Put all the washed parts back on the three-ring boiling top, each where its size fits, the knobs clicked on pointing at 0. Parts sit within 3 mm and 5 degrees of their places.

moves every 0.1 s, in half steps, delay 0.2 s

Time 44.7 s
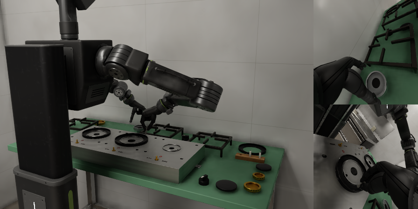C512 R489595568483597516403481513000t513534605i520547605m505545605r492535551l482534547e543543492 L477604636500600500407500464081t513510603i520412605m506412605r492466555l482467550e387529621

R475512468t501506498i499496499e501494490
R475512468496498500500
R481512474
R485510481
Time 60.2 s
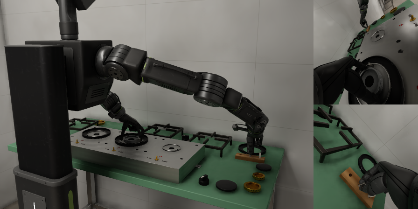C512 R601615543500600500532500595000t512531605i520542605m505545605r492534552l482533547e544536481 L472605566500600500402500481079t512507604i520417606m505414605r492466555l482467550e397545614

Lm500494499
hold
Lm500494500
hold
R497496499 L500496500t501502500i500495499m500492500
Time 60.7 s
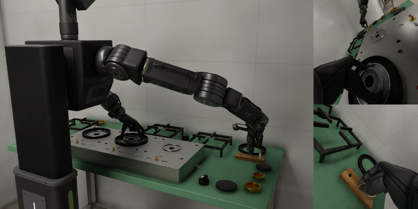C512 R601614543500600500532500595000t512531605i520542605m505545605r492535551l482534546e544536481 L472606566500600500402500481079t512507604i520417606m505414605r492466555l482467550e397545614

R497484499 L500482500t501503499i500495498m500491499
R497470499 L499464505500498500500
R494452501500496500500 L485448527500496500500m500494499
R485436506502492499500 L470444552500494500500m500503500e455446530
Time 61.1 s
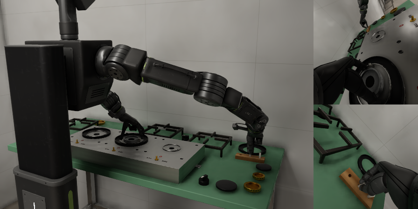C512 R601614543500600500532500595000t512531605i520542605m505545605r492535551l482534546e544535480 L472605566500600500402500481081t513509604i520414605m505412606r492466555l482467550e397544614

R459424521503486501500 L453456582500492500500m500505500
R432422539504482500500 L442474604500490500500
R405434555507478500500 L435492620500490500500
R384454564507476500500 L434500626500490500500
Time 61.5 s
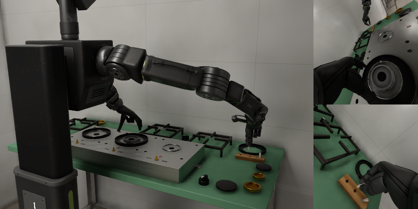C512 R598604545500600501528499596000t512531605i520542605m505545605r492535551l482534546e544530477 L467597574500600500403500477081t513510603i520412604m505410605r492466555l482467550e391538618

R371472569507474500500 L433506628500490500500e388454506
R365484570507472500500 L435508627500490500500
R361490568507472500500 L435508627500488500500
R358492565507472500500 L432508627500488500500
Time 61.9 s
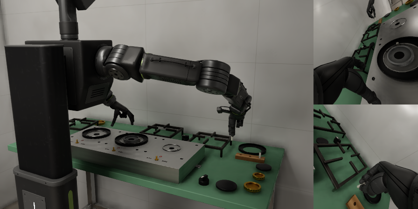C512 R581597555500600504515496599000t512531605i520542605m505545605r492535551l482534546e544524472 L457597594500600500404500472081t513510603i520412604m505411605r492466555l482467550e372531621

R356492562509474499500 L432508627500488500500
R354494558509474499500 L432508627500490500500
R353494554508474498500e506510522 L432508627501490502500
R354494551508474498500e506516527 L433508628503490501500
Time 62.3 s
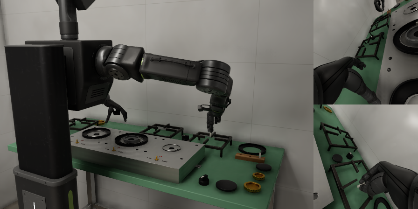C512 R559596565500600508500492600000t512531605i520542605m505545605r492535551l482534546e544525472 L446598614500600499406500466081t513510603i520412604m505411605r492466555l482467550e357525619

R353494549508472498500 L435506627502488499500e473466493
R353494545508472498500 L435506627502488499500e481468495
R351494541506472499500 L435506627502488499500e489478497
R351494537506474499500 L435506627503488501500e488496495
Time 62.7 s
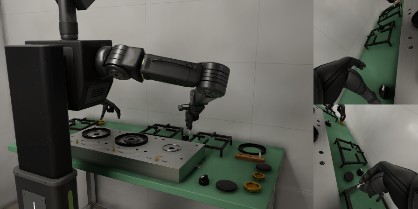C512 R536595573500599512486488598000t512531605i520542605m505545605r492535551l482534546e544527475 L436600634500600499408500461081t513510603i520412604m505411605r492466555l482467550e350520617

R351494534508474498500 L435506627503488501500e494512497
R349494531508474498500 L435508627501490502500
R350494528508474498500 L434512626500490500500
R348494525507474496500 L436516622500490500500
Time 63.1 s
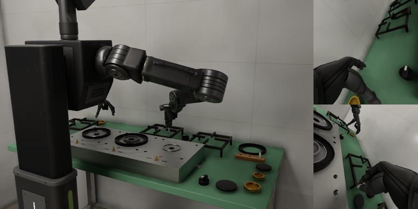C512 R512595579500599515471485595000t512531605i520542605m505545605r492535551l482534546e545533482 L425601654500600500411500455081t513510603i520412604m505411605r492466555l482467550e347518616

R349494522509474495500 L442526609502490499500
R350494519509474495500 L450534591502492499500
R349494515509474495500 L467542563502494499500
R348494513507474496500 L479542535
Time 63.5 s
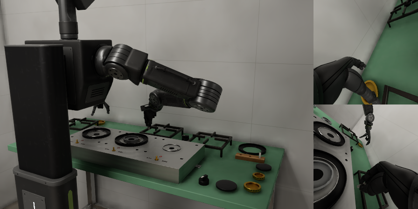C512 R488594583499598519458483589000t512531605i520542605m505545605r492535551l482534546e542543492 L415604674500600499413500450081t513510603i520412604m505411605r492466555l482467550e349524616

R349494510507474496500 L490530515
R350494508507474496500 L496516505501498502500
R360498504507476496500
R374504501507478496500e436552578
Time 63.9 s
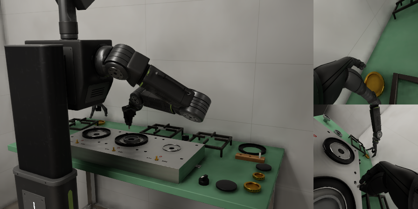C512 R464593585499597523445481581000t512531605i520542605m505545605r492535551l482534546e535555505 L411610680500600500414500449081t513510603i520412604m505411605r492466555l482467550e353531616

R403512500505484497500e448540558
R430518499505488497500e460528539
R460516498503492498500e477516520
Re489508509
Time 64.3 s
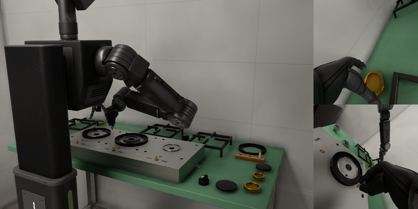C512 R445594585499597526436480574000t512531605i520542605m505545605r492535551l482534546e525565517 L411611680500600500414500448081t513510603i520412604m505411605r492466555l482467550e353532616

hold
hold
R501498497
hold
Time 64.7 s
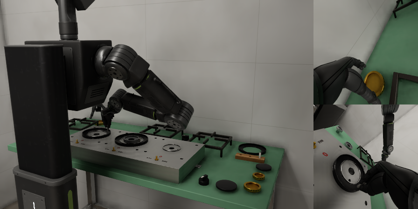C512 R441596585499596527434479572000t512531605i520542605m505545605r492535551l482534546e522567519 L411611680500600500414500448081t513510603i520412604m505411605r492466555l482467550e353532616

hold
hold
R502500496
R504500495 L502496496
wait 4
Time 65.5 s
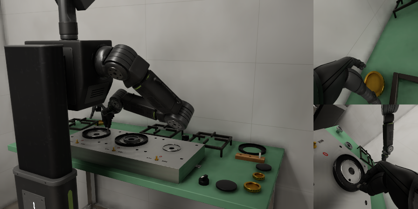C512 R442596585499596527434479572000t512531605i520542605m505545605r492535551l482534546e522567519 L411611680500600500414500448081t513510603i520412604m505411605r492466555l482467550e353531616

R488504495498500501500
R478508494496500500500
R468512493494500501500
R466512492491500500500
R471512494
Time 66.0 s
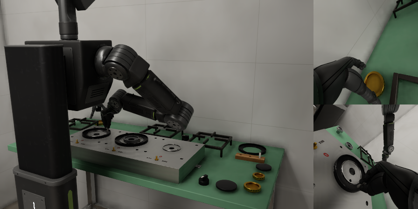C512 R441597585498597526434480572000t512531605i520542605m505545605r492535551l482534546e522567520 L412610680500600500414500448081t513510603i520412604m505411605r492466555l482467550e353531616

R478510494
R488510495498500501500
R495510496498500501500
R498510497
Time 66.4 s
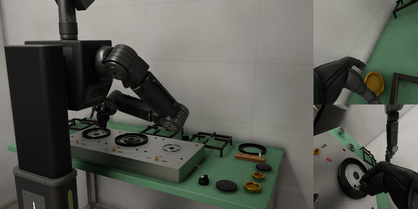C512 R436599584498598522434483573000t512531605i520542605m505545605r492535551l482534546e518570522 L411610680500600500414500448081t513510603i520412604m505411605r492466555l482467550e353531616

R499508498496500500500
R501506502491500501500
R500504504484500500500
R500502507477500500500
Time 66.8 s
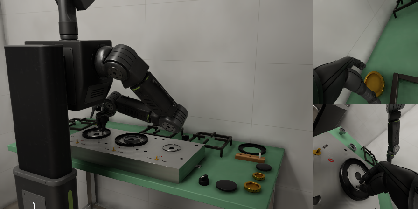C512 R435601584498598521434483573000t512531605i520542605m505545605r492535551l482534546e517571522 L412610680500600500414500448081t513510603i520412604m505411605r492466555l482467550e353531616

R500502509474500499500
R500500507474500499500
R501500506478500499500
hold
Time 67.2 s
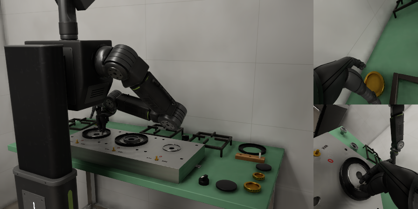C512 R435602585498599510434491575000t512531605i520542605m505545605r492535551l482534546e516569526 L412610680500600500414500448081t513510603i520412604m505411605r492466555l482467550e353531616

hold
hold
hold
hold
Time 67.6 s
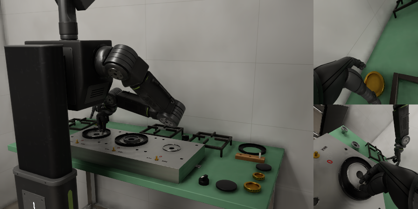C512 R435602585499600501434499575000t512531605i520542605m505545605r492535551l482534546e515567530 L411610680500600500414500448081t513510603i520412604m505411605r492466555l482467550e353531616

R499504498
R499510498
R501516497
R501516497
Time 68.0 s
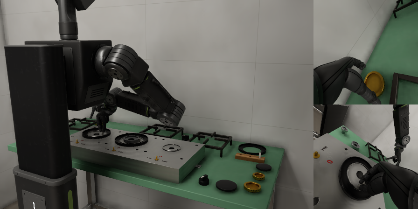C512 R435602585499600501434499575000t512531605i520542605m505545605r492535551l482534546e515567530 L411610680500600500414500448081t513510603i520412604m505411605r492466555l482467550e353531616

hold
hold
hold
R501500497
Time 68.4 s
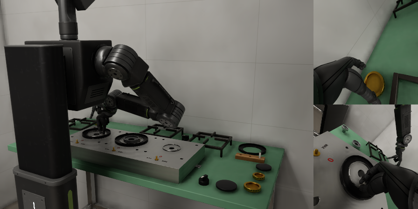C512 R435604585499600500434499575000t512531605i520542605m505545605r492535551l482534546e515568529 L411610680500600500414500448081t513510603i520412604m505411605r492466555l482467550e353531616

hold
hold
R501498497t500502499i500499500m500498499
Rt500499500i500499500m500499500
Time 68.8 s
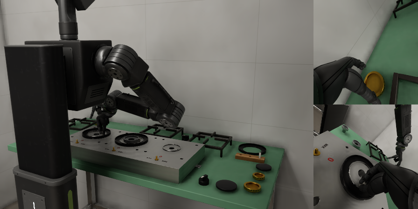C512 R435605585499600501434499575000t512531605i520542605m505545605r492535551l482534546e515568529 L411610680500600500414500448081t513510603i520412604m505411605r492466555l482467550e353531616

Ri500501500m500501500
Rt500498500i500502500m500502500
R501498497t500498500i500503500m500503500
Rt500497500i500504500m500504500
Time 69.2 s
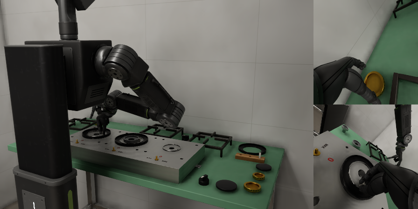C512 R435605585499600501434499575002t512530605i521543606m505545605r492535551l482534546e515568529 L411610680500600500414500448081t513510603i520412604m505411605r492466555l482467550e353531616

Rt500495500i500510500m500507500r500500502l500500501
Rt500497500i500508500
hold
Rm500501500r500500502l500500501
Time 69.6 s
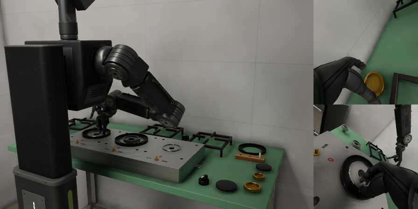C512 R435604585499600501434499575012t512526605i521550605m505551605r492535552l482534546e515568529 L411610680500600500414500448081t513510603i520412604m505411605r492466555l482467550e353531616

Rl500500501
Ri499500500l500500501
Rt500501500r500500501l500500501
Rr500499501l501499503
